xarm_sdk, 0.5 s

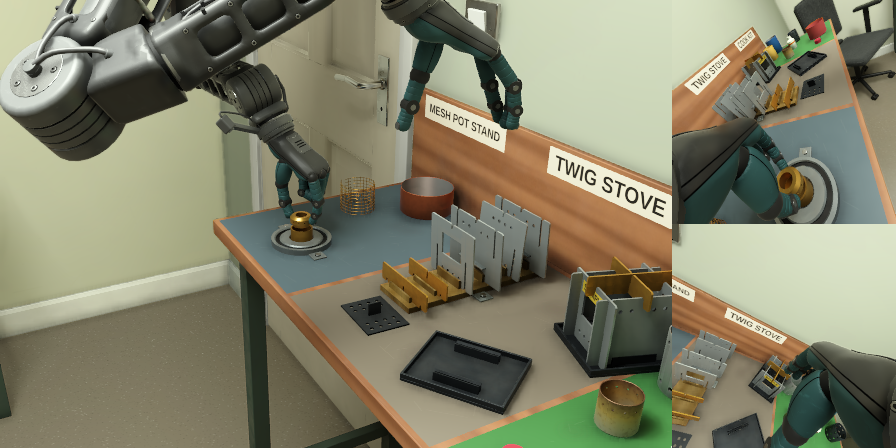R 301 -465 325, 0 0 -100, 100 0 0, 96, tips 15 -12 123, 21 106 124, 4 106 125, -13 107 122. L 190 -94 53, 0 0 -100, -71 70 1, 20, tips 15 -21 124, 16 -69 125, 6 -44 63, -10 -42 56. Base. Camera -13 -1239 571, 20 89 -42, 98 -22 0
right.set_servo_cartesian([301.0, -464.9, 324.6, 180.0, 0.0, 90.0])
right.set_gripper_position(850)
right.move_thumb(15.0, -12.0, 123.1)
right.move_index(21.1, 105.6, 124.2)
right.move_middle(4.0, 106.3, 125.3)
right.move_ring(-12.5, 106.7, 121.6)
left.set_servo_cartesian([190.0, -94.3, 53.0, 179.7, 0.0, -134.5])
left.set_gripper_position(179)
left.move_thumb(15.0, -21.4, 124.3)
left.move_index(15.8, -68.9, 125.3)
left.move_middle(6.5, -44.4, 63.1)
left.move_ring(-10.5, -42.1, 56.2)
base.move(0.0, 0.0, 0.0)

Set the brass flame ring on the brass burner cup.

right.set_servo_cartesian([301.1, -464.9, 324.6, 180.0, 0.0, 90.0])
left.set_servo_cartesian([190.0, -94.1, 42.6, 179.7, 0.0, -134.5])
left.set_gripper_position(43)
left.move_thumb(16.0, -36.1, 121.3)
left.move_index(17.2, -55.8, 121.7)
left.move_middle(6.5, -44.5, 63.0)
left.move_ring(-10.4, -42.1, 56.1)
